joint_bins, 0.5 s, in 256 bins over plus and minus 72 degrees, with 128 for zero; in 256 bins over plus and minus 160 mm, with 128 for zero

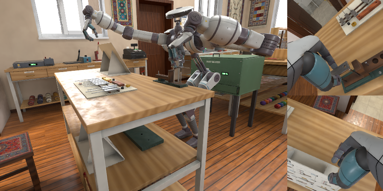R joints 141 40 -74 51 -86 108 -164, 853 -383 1149, -51 19 -84, 86 11 -50, 30, tips 21 33 153, 30 83 154, 6 83 154. L joints 1 78 52 127 64 -82 32, 573 549 935, -2 15 -99, -99 -16 0, 7, tips 22 -40 152, 24 -79 154, 9 -56 78. Torso joints 281. Camera 1108 1272 1034, -39 -88 -29, -91 42 -4

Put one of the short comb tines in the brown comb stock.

128 128 128 128 128 128 128 63 128 128 128 128 128 128 128 128 128 127 127 126 128 126 130 128 0 128 128 128 128 128 128 128 128 128 128
